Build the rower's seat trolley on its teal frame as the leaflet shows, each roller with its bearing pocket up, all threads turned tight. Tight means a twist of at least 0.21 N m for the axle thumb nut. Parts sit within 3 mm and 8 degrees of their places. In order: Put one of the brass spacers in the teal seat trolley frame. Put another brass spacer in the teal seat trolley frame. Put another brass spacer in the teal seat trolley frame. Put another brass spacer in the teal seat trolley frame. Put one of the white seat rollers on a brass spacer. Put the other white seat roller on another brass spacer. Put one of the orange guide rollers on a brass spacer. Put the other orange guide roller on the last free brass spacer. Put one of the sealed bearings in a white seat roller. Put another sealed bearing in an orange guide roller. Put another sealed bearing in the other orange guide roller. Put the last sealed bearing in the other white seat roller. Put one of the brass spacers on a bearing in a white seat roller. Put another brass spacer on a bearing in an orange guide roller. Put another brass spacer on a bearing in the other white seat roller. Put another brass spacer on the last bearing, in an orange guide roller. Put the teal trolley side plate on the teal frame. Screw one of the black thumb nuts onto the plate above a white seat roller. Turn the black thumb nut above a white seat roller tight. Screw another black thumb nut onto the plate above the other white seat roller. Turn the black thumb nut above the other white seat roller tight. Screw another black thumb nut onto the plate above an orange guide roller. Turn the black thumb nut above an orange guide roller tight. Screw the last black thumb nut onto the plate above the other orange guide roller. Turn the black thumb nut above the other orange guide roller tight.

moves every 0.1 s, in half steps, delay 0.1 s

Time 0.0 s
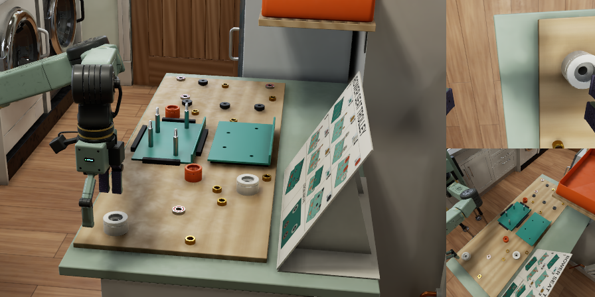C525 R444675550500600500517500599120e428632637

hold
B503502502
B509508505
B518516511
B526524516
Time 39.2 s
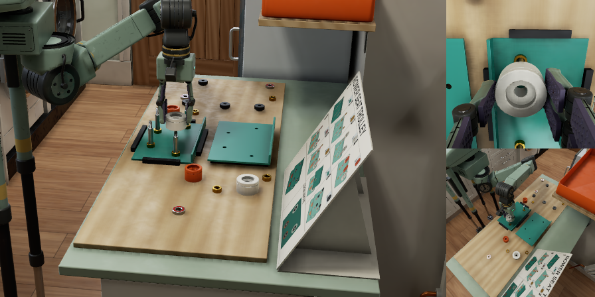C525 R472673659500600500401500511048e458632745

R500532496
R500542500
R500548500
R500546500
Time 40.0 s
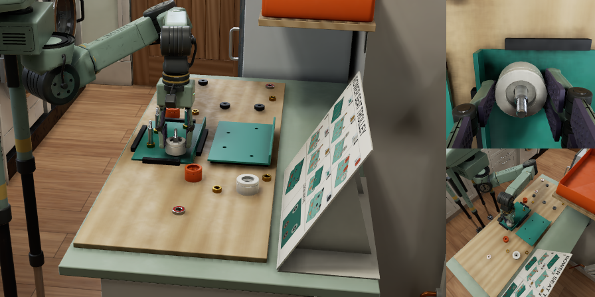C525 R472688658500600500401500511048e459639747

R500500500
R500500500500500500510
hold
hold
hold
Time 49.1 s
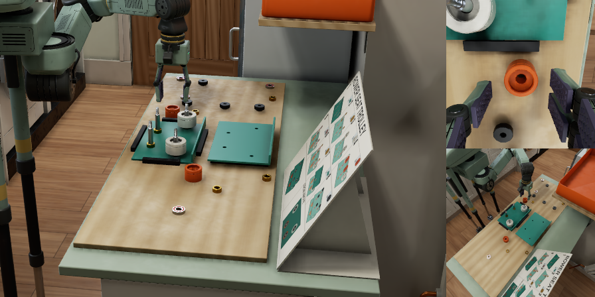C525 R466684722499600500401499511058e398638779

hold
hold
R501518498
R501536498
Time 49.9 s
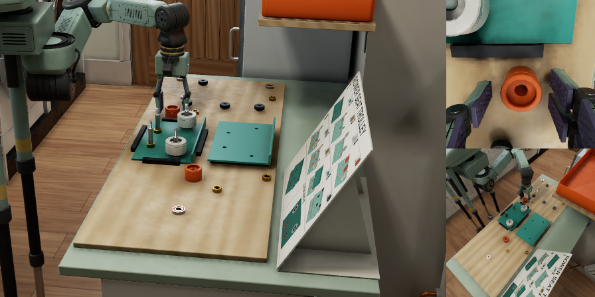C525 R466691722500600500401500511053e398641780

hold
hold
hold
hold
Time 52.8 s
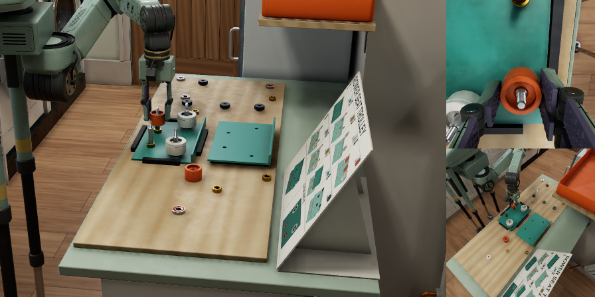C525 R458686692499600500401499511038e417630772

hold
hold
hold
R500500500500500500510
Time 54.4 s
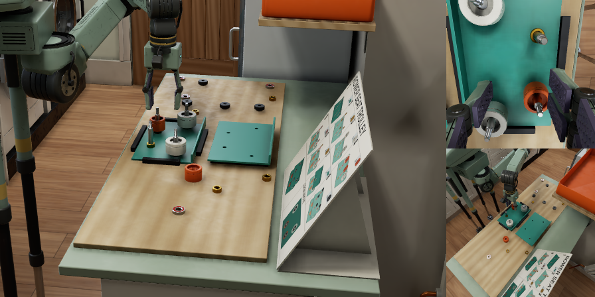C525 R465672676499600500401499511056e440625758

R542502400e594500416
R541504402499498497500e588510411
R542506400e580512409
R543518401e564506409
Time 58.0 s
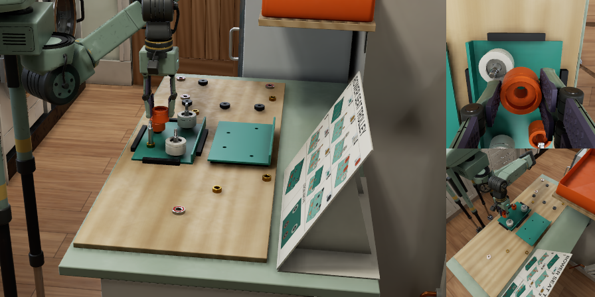C525 R459669666501600499401501511038e448629754

R478508534
R491510513
hold
hold
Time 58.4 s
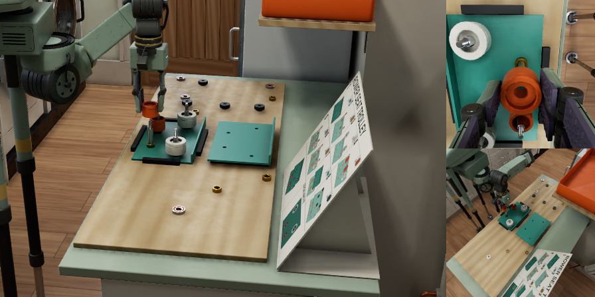C525 R456670670500600500401500511038e445631757

hold
R500516500
R501532498
R501538498
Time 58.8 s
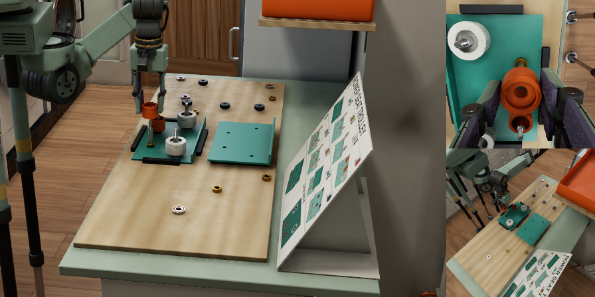C525 R456672670500600500401500511038e446632758

R500536500
R498540499
R500548500
R500546500
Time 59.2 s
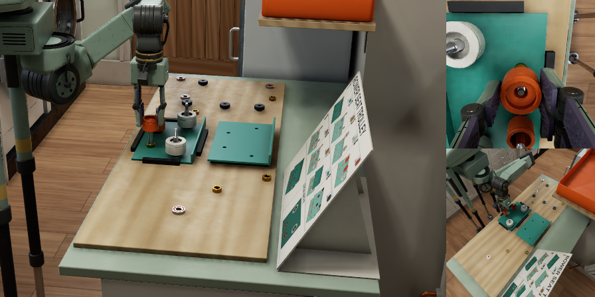C525 R456681670500600500401500511038e446636759

R500538500
R498522499
hold
hold
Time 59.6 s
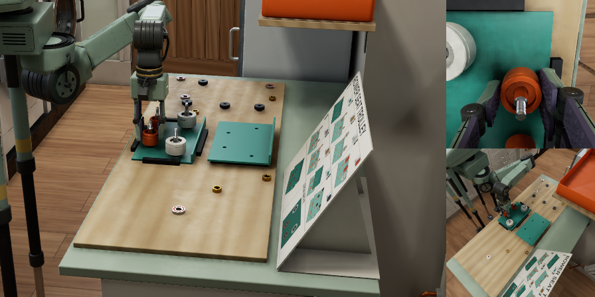C525 R456688670500600500401500511038e447638759

R500502500499500502510
hold
hold
hold
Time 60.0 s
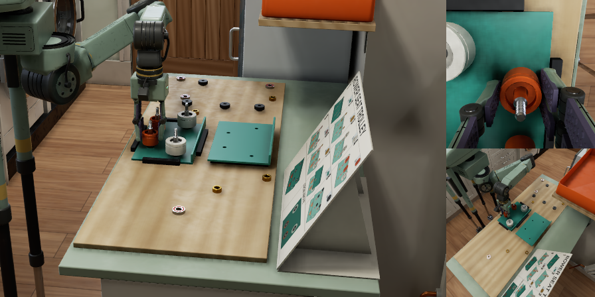C525 R456689670500600500401500511045e447639759

R500494500
R500470500
R503444504500500500496
R507430513500496500500
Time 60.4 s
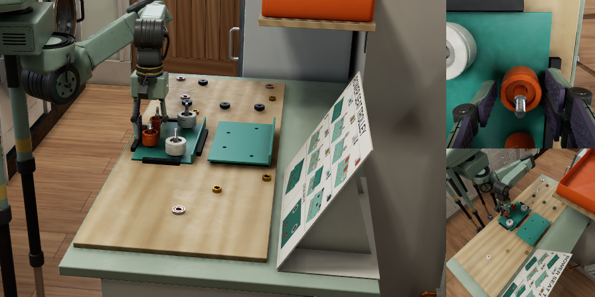C525 R456684670500600500401500511048e446636759

R516434526499490502500
R534456552496484503500
R548482575495478502500e428504550
R556496591493474501500e418510552
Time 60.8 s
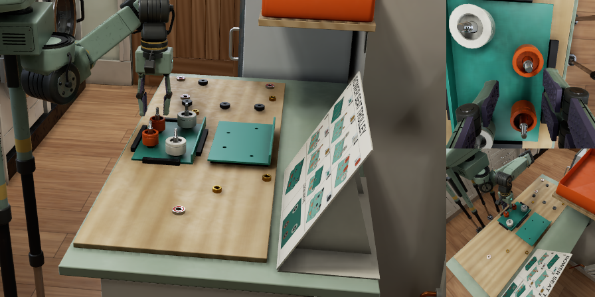C525 R461672678499600497400499502044e436635766

R555500592495472502500e422502540
R560502593495472502500e426496533
R561500595494472499500e439504526
R556502591494474499500e457518521
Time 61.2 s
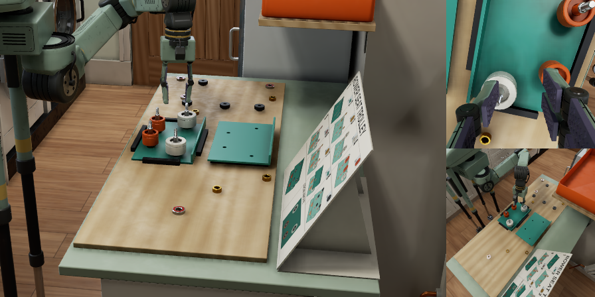C525 R474672699498600492402497481044e421637774

R556504591494474499500
R560508593494474499500
R558512592495472497500e469492506
R558516592495472497500e473486504
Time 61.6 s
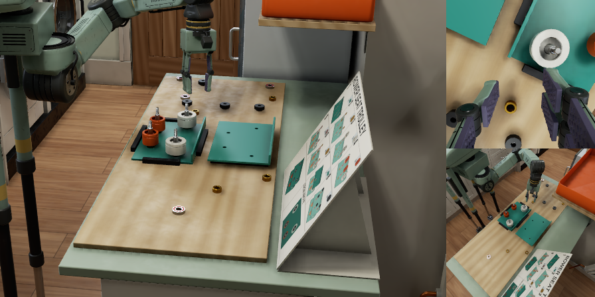C525 R487673718501599486407495463044e415640776

R560516593495472497500e486502504
R559518590495474497500
R559518590495474497500
R561516591496472495500
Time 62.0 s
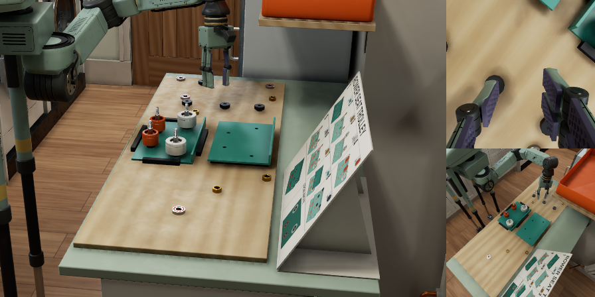C525 R499677739505598482417494445044e414642777

R560516588496472495500
R559516590496474495500
R561516591496474495500
R561518591497472494500
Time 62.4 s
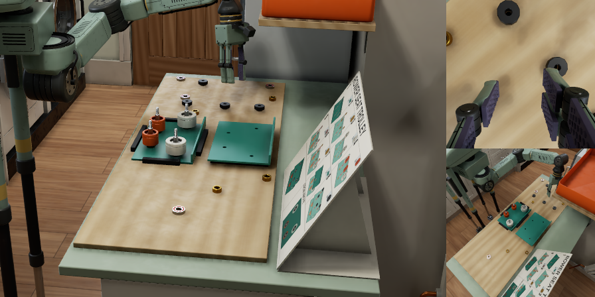C525 R512680759511597479430493429044e419645776

R560518588497472494500
R561516591497472494500
R562518589497474494500
R557522568497478494500
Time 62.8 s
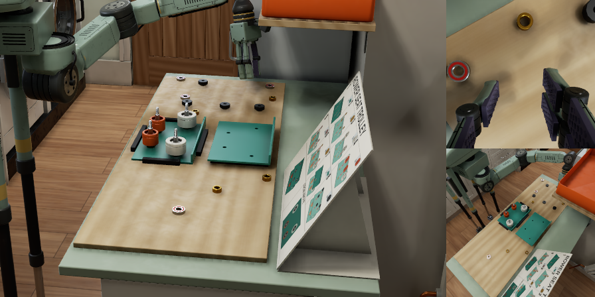C525 R525684779519596478445491417044e429647773

R548526546498484495500
R534524520501490498500
R519516503
R509508496
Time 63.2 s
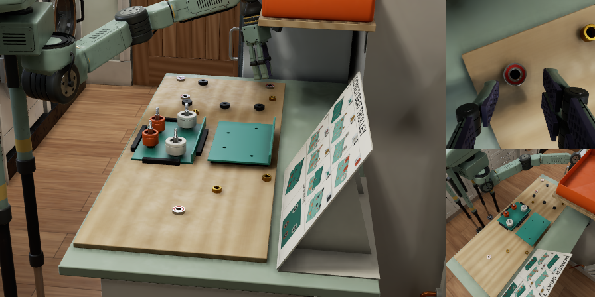C525 R533688787523595478454491412044e437649769

R504502497501500498500
hold
hold
hold
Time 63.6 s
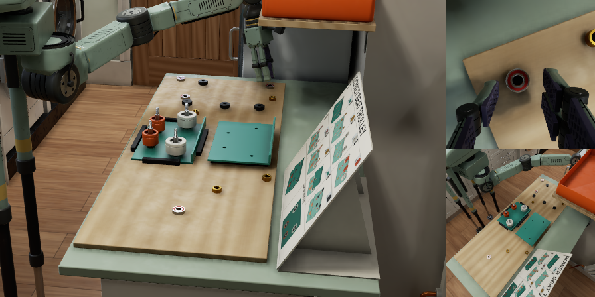C525 R534689787523595479454492412044e436650770

hold
R509512496
R519522494
R520524492
R515516492501500498500
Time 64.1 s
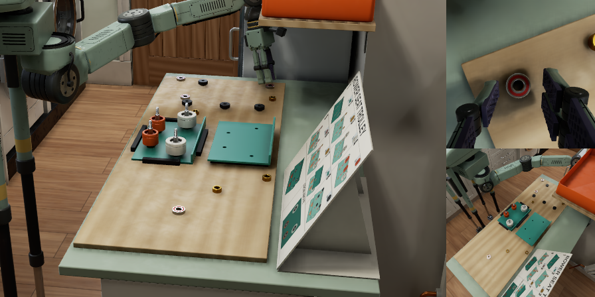C525 R536692786523595478454491412044e439651768

R507508495
R503502499500500500473
R500502500
R500502500
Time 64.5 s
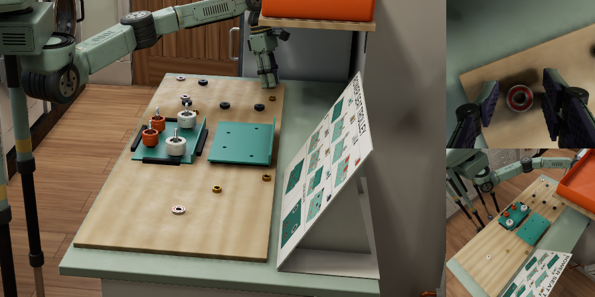C525 R538694785524595479454492412042e440652768

R500502500
hold
hold
hold
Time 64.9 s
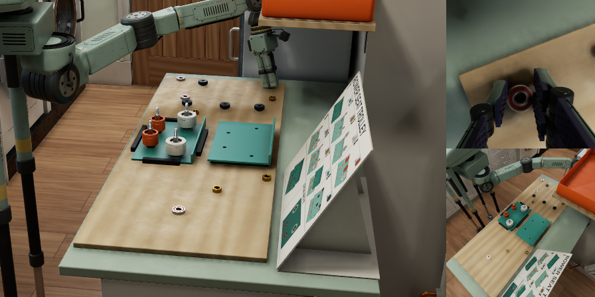C525 R538694785524595479454492412025e440652768

hold
R478484500
R454468494
R436460471
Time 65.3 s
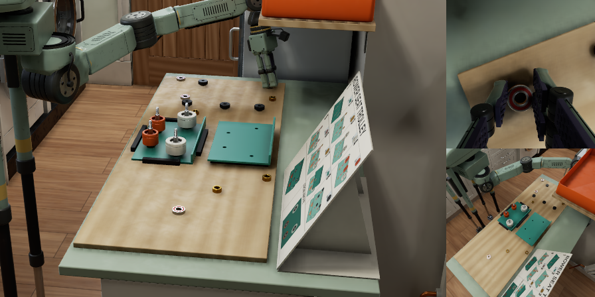C525 R535692785524595479454492412025e434651771

R432464441
R435472423
R439478414
R439478409
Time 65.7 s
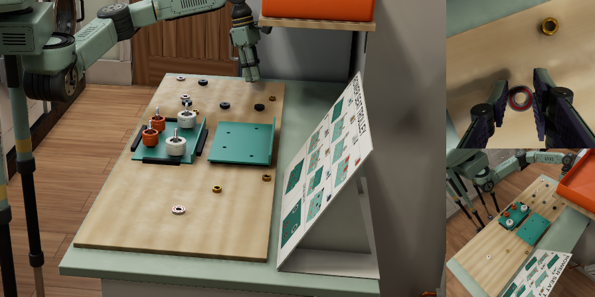C525 R521685772525595480454493412025e416648778

R439480409499502502500
R441480410
R442480408497502501500
R442478408497502501500
